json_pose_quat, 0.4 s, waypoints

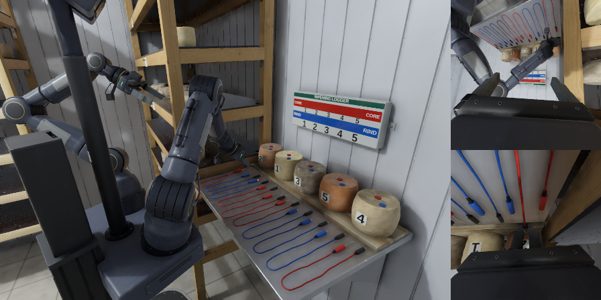R 589 -41 932, 62 -19 -76, 29 96 0, 10. L 231 105 1292, 52 -63 -58, 77 64 -1, 110. Base. Camera -213 -681 1404, 67 65 -36, 68 -73 -5
{"right": {"position": [0.589, -0.041, 0.932], "rotation": [0.341, 0.138, 0.928, -0.051], "gripper": 0.010}, "left": {"position": [0.231, 0.105, 1.292], "rotation": [0.416, 0.375, 0.804, -0.198], "gripper": 0.110}, "base": [0.000, 0.000, 0.000]}

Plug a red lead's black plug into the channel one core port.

{"right": {"position": [0.563, -0.096, 1.067], "rotation": [0.341, 0.151, 0.926, -0.056], "gripper": 0.000}, "left": {"position": [0.230, 0.104, 1.292]}}
